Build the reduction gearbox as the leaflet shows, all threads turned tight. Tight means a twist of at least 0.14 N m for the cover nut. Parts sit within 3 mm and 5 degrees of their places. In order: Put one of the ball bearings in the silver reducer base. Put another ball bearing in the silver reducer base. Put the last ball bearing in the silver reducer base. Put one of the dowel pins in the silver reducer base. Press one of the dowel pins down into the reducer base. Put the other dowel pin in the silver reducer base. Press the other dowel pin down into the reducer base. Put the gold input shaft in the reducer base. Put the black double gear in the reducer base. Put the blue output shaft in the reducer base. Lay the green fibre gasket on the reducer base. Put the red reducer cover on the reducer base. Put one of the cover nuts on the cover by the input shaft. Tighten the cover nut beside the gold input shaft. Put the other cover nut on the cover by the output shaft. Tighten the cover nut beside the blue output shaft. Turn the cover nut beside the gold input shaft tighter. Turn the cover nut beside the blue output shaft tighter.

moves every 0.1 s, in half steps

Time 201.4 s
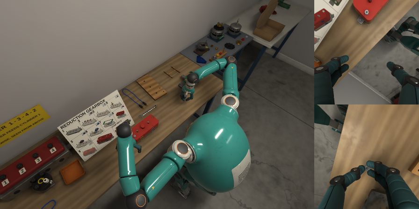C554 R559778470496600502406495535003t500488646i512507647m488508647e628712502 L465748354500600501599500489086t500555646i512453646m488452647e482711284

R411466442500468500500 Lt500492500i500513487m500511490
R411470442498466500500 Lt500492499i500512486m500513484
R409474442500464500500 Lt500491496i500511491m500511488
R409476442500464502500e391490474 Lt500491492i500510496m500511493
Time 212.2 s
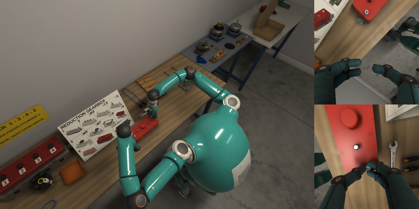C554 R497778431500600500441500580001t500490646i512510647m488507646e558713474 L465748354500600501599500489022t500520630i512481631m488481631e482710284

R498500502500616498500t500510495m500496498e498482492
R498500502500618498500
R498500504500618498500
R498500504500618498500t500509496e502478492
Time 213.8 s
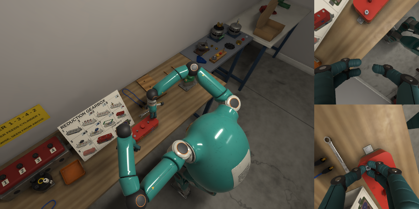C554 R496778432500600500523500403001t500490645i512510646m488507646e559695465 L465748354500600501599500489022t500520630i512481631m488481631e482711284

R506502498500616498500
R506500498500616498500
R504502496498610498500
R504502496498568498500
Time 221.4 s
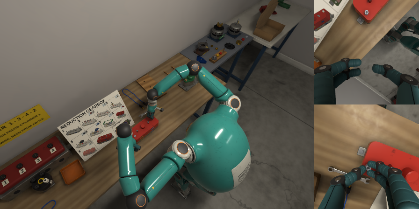C554 R497778432500600500451500413001t500491645i512510646m488507646e559690462 L465748354500600501599500489022t500520630i512481631m488481631e482711284

R502500498
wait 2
Rt500504498i500497499m500498499
Rt500499500i500499500m500499500
Rt500498500i500502500m500502500
Rt500498500i500503500m500503500
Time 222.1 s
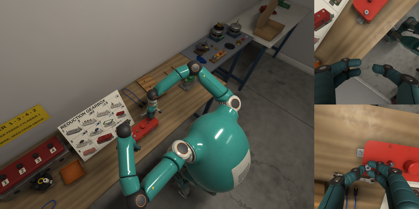C554 R497778432500600501442501418003t500489645i512511647m488507646e559689461 L465748354500600501599500489022t500520630i512481631m488481631e482711284

Rt500497500i500504500m500505500
Rt500495500i500506500m500508500
Ri500504500m500508500
Ri500502500m500507500
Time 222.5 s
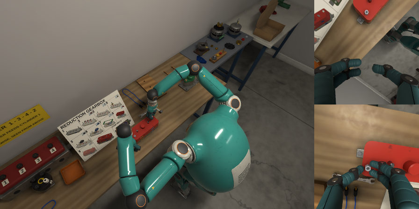C554 R497778432500600500442501418012t500485645i512515647m488513646e559689461 L465748354500600501599500489022t500520630i512481631m488481631e482711284

Rm500502500
hold
R498498502500474500500
R498496502500430502500
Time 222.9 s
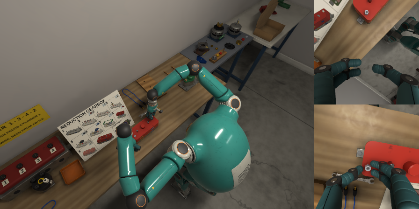C554 R497778432501600500448501415016t500483645i512516647m488517646e559690461 L465748354500600501599500489022t500520630i512481631m488481631e482711284

R498496502500396502500m500499501
R498496502500384502500
R498498500502382502500e498524518
R498500500502384502500
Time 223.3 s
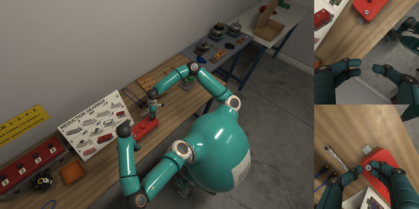C554 R497778432500600500526500403016t500483645i512516647m488516647e559695466 L465748354500600501599500489022t500520630i512481631m488481631e482711284

R498500500502382502500
R498500500500382502500
R500500498500382502500e496520510
R500500498502384502500
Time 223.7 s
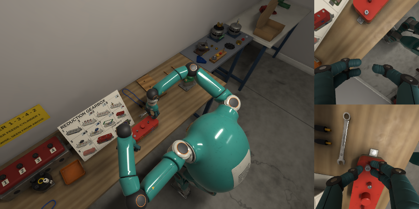C554 R496778432500600500590500457016t500483645i512516647m488516647e559701469 L465748354500600501599500489022t500520630i512481631m488481631e482711284

R500500496502382502500
R500502498502382500500
R500500500500384500500
R502500498500384502500
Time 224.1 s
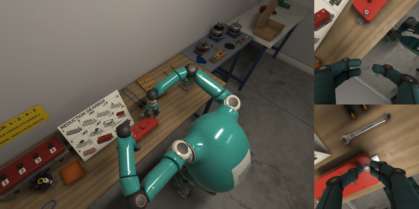C554 R496778432501600500592499540016t500483645i512516647m488516647e558706471 L465748354500600501599500489022t500520630i512481631m488481631e482710284

R502500498500382502500e502514508
R502500498502382502500
R502500500502382502500
R502498500500382502500
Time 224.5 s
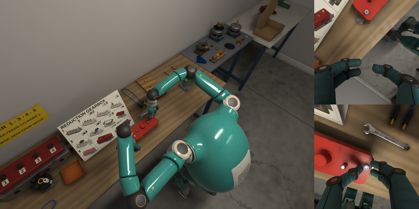C554 R497778431500600501528499596016t500483645i512516647m488516647e558709473 L465748354500600501599500489022t500520630i512481631m488481631e482711284

R502500502500384502500
R502500500500382502500e500510504
R502502500502382502500
R502502500502382502500
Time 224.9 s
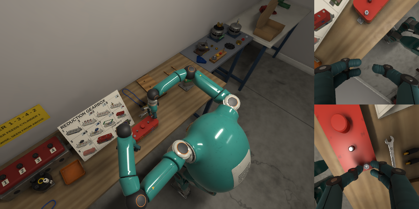C554 R497777431500600501446499584016t500483645i512516647m488516647e558712474 L465748354500600501599500489022t500520630i512481631m488481631e482710284

R502502502500382500500
R500498502500382500500
R500502502500382502500t500504500i500495500m500494500
R500506502502382502500e502508504
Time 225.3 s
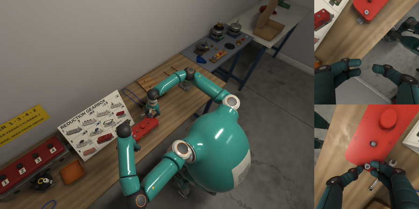C554 R497778432500600500403500524016t500483645i512516647m488516647e558717476 L465748354500600501599500489022t500520630i512481631m488481631e482710284

R500504502502408502500t500504500i500495500m500494499
R500500502500454500500t500504501i500500499m500494500
Rt500504501i500501500m500494500
Rt500505500m500495500
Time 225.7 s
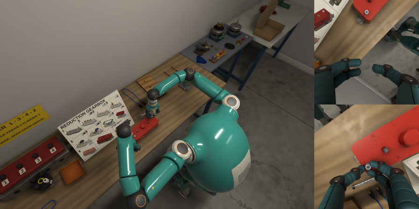C554 R497778432500600500404500471005t500489646i512515647m488507647e558717476 L465748354500600501599500489022t500520630i512481631m488481631e482711284

R500500500t500502499i500497499m500499499
R500500498500526500500t500504497i500493498m500498498
R500500498500572500500t500505497i500492497m500498498
R498500498500604498500t500507497m500497499
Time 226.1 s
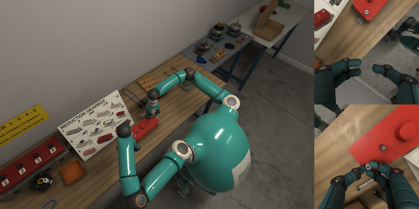C554 R498778432500600500400500495002t500490645i512513647m488505645e558717476 L465748354500600501599500489022t500520630i512481631m488481631e482711284

R498500498500616498500i500494498
R498500498500618500500m500498499
R496500500500620500500t500509496i500494498m500498499
R496500502498618498500m500497499e500480494
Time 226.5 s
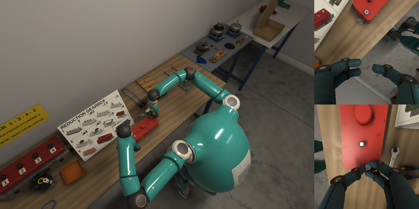C554 R498778431500600500430500572001t500490646i512512646m488503645e558715475 L465748354500600501599500489022t500520630i512481631m488481631e482711284

R496500502500618498500i500494498m500498499
R494500504500618500500
R494500504500620500500
R496500506500620498500
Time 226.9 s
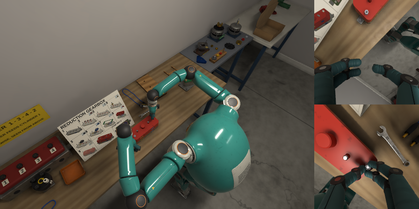C554 R497778430500600500509500600000t500490646i512511646m488501644e558711473 L465748354500600501599500489022t500520630i512481631m488481631e482711284

R496500508500618498500m500501500
R496500508500618498500
R498500510500620498500e502476492
R498502510500620498500
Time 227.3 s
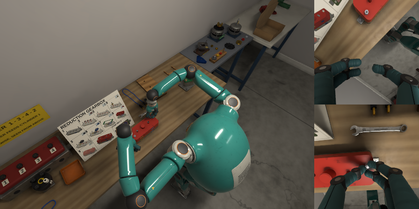C554 R496778431500600500582500557000t500490645i512510646m488502644e558707472 L465748354500600501599500489022t500520630i512481631m488481631e482711284

R500502510502618498500
R502506508500618498500t500505498i500499499m500501501
R502506508500618498500
R504506508500618496500
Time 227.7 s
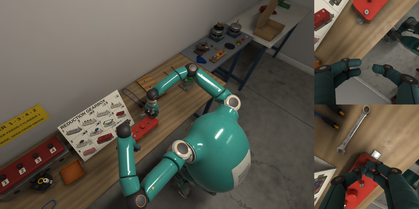C554 R496778431499600500597501474000t500492644i512508645m488503644e558703470 L465748354500600501599500489022t500520630i512481631m488481631e482710284

R504506506500618496500e502474486
R506506506500618496500
R506506504500616496500
R506508502498616496500
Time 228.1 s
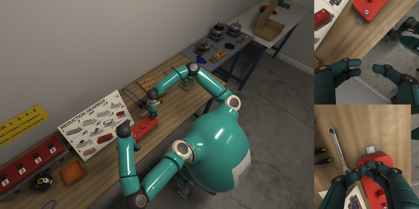C554 R496778432500600500553501415000t500493644i512508645m488503645e559697467 L465748354500600501599500489022t500520630i512481631m488481631e482710284

R506506502498618498500
R506506500500618498500e502470476
R504506498500618496500
R502506498500592498500
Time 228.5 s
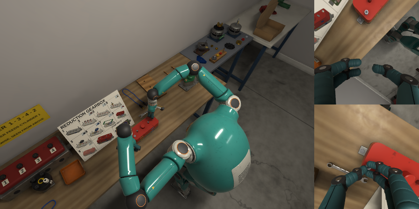C554 R497778433500600501460501408000t500493644i512508644m488503645e559691463 L465748354500600501599500489022t500520630i512481631m488481631e482711284

R502506498500546498500
hold
hold
R500506500500500500500
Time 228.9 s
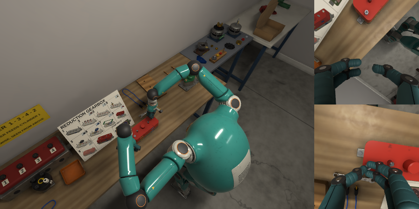C554 R497778432500600501442501419000t500493644i512508644m488503645e559690461 L465748354500600501599500489022t500520630i512481631m488481631e482711284

hold
hold
Rt500501500i500501501m500501501
Rt500497500i500503501m500506501
Rt500492501i500507502m500511502
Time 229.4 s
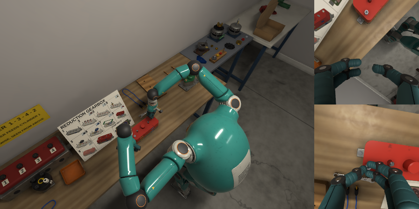C554 R497778432500600501441501419000t500492644i512508645m488503645e559690461 L465748354500600501599500489022t500520630i512481631m488481631e482711284

Rt500491501i500508502m500513502
Rt500492501i500508502m500514502
Ri500508503m500513503
Rm500507501
